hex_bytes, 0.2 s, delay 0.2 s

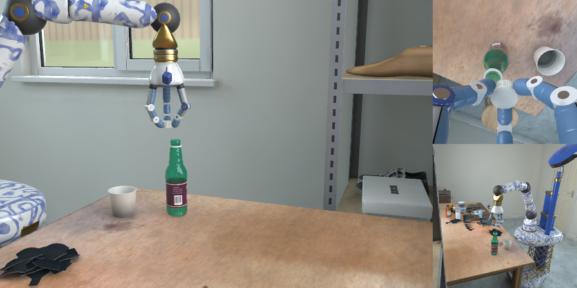R -124 174 1161, 0 100 0, -92 0 39, 24, tips 0 -20 146, 17 9 145, -18 10 146. Camera 1174, 0 20 98, 100 0 0

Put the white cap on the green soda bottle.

7CD7CF80280180B7A2EE9800800800800800800800800800
